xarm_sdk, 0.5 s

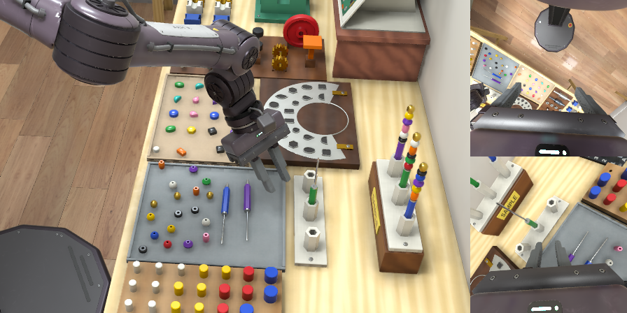R 518 -467 79, 27 -43 -86, -96 -21 -20, 26. L 304 -52 413, 0 0 -100, 0 100 0, 110. Base. Camera 85 -1170 922, 32 65 -69, 90 -43 2
right.set_servo_cartesian([517.7, -466.6, 78.8, -167.2, -27.8, -83.6])
right.set_gripper_position(200)
left.set_servo_cartesian([303.8, -52.3, 412.9, 179.8, -0.1, 180.0])
left.set_gripper_position(850)
base.move(0.0, 0.0, 0.0)

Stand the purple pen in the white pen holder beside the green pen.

right.set_servo_cartesian([504.0, -459.6, 73.2, -167.4, -9.1, -92.2])
left.set_servo_cartesian([304.0, -52.4, 412.8, 179.8, -0.1, 180.0])
